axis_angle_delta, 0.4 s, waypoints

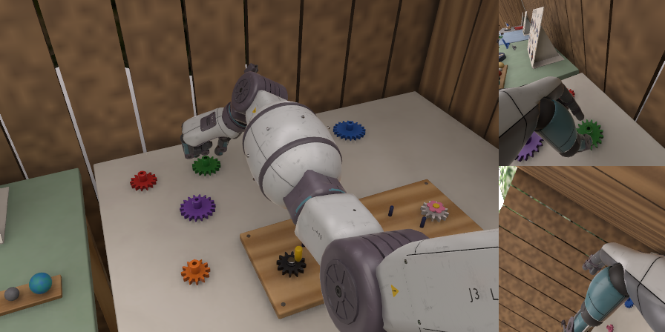R 624 -74 348, 30 95 10, 95 -31 6, 119, tips 21 -14 152, 30 130 154, 6 130 155. L 847 478 62, 42 -4 -91, -4 -100 3, 18, tips 21 -31 153, 23 -85 155, 9 -54 93. Camera 8 508 667, 78 -12 -62, -17 -98 -2

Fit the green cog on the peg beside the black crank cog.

right position: -0.1 0.0 -0.1; rotation: 0.02 -0.87 0.50 0.1; thumb: 0.0 0.0 0.0; index: 0.0 0.0 0.0; middle: 0.0 0.0 0.0
left position: 0.1 -0.1 -1.1; rotation: 0.42 0.86 0.30 2.7; gripper: 1.8; thumb: 0.0 0.0 0.0; index: 0.0 0.0 -0.1; middle: 0.0 0.1 0.0
